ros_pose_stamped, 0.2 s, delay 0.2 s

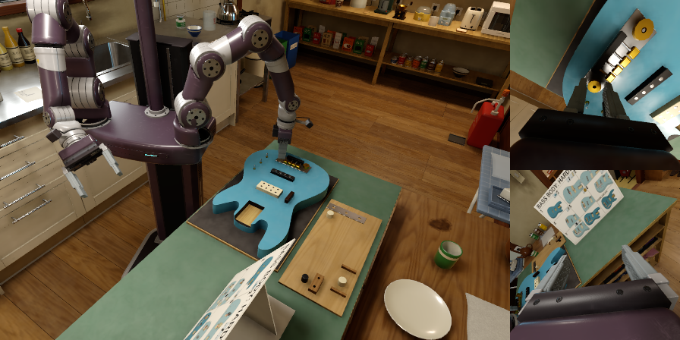R 377 44 1090, 48 72 -49, 64 -68 -37, 94. L -116 480 940, 0 -1 -100, 99 12 0, 31. Base. Camera 965 549 1684, -78 -12 -61, -20 98 6
right_pose: {position: {x: 0.3773, y: 0.0435, z: 1.0895}, orientation: {x: -0.832, y: -0.232, z: -0.382, w: 0.329}}
right_gripper: {position: 0.0940}
left_pose: {position: {x: -0.1163, y: 0.4802, z: 0.9395}, orientation: {x: 0.662, y: 0.749, z: -0.002, w: 0.002}}
left_gripper: {position: 0.0314}
base: {forward: 0.0000, left: 0.0000, turn_left: 0.000}

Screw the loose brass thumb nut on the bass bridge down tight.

right_pose: {position: {x: 0.3771, y: 0.0435, z: 1.0896}, orientation: {x: -0.832, y: -0.232, z: -0.382, w: 0.329}}
left_pose: {position: {x: -0.1155, y: 0.4803, z: 0.9386}, orientation: {x: 0.790, y: 0.613, z: 0.000, w: -0.002}}
left_gripper: {position: 0.0164}
base: {forward: 0.0000, left: 0.0001, turn_left: 0.000}
